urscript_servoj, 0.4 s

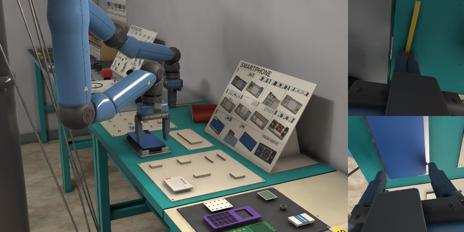R joints -28 -7 114 0 -107 -62, 350 -73 50, 0 0 -100, 100 0 0, 84. L joints 18 44 32 0 -76 -19, 628 390 8, 0 0 -100, -2 -100 0, 6. Torso joints 702. Base. Camera -170 -1396 585, 39 87 -31, 91 -41 0
servoj([-0.4846, -0.1253, 1.9863, 0.0035, -1.8633, -1.0852]) # right
rq_move(27) # right
servoj([0.3084, 0.7619, 0.5604, -0.0013, -1.3245, -0.3295]) # left
rq_move(240) # left
set_torso([0.702])
set_base([0.000, 0.000, 0.0000])

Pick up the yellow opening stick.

servoj([-0.4844, -0.1264, 1.9877, 0.0036, -1.8633, -1.0853]) # right
servoj([0.3029, 0.7147, 0.6931, -0.0020, -1.4094, -0.3411]) # left
rq_move(255) # left
set_base([0.000, 0.000, 0.0001])
